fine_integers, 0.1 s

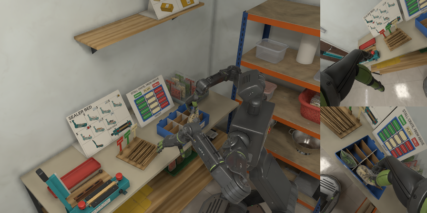R 415 -161 193, -25 -2 -97, 97 5 -25, 2, tips 14 37 125, 21 54 124, 4 54 124, -10 40 66, -21 39 59. L 308 360 344, 0 0 -100, -100 0 0, 96, tips 15 12 123, 21 -106 124, 4 -106 125, -13 -107 122, -28 -104 102. Base. Camera -142 1234 1361, 40 -69 -60, -88 -48 -4
41455,-16148,19289,-20392,-21517,2798,195,1427,3707,12510,2127,5426,12447,397,5378,12416,-976,3995,6603,-2118,3936,5913,30814,35995,34420,22201,-22200,10,9600,1502,1196,12309,2111,-10566,12424,399,-10620,12530,-1256,-10691,12154,-2816,-10437,10222,0,0,0

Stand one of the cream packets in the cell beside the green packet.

41450,-16188,18966,-20363,-21497,2769,38,1492,4130,12393,2106,5202,12365,408,5207,12338,-983,4044,6553,-2144,3980,5888,30805,36009,34418,22209,-22209,6,9600,1500,1196,12309,2112,-10564,12424,399,-10618,12530,-1257,-10692,12154,-2816,-10435,10223,7,7,1
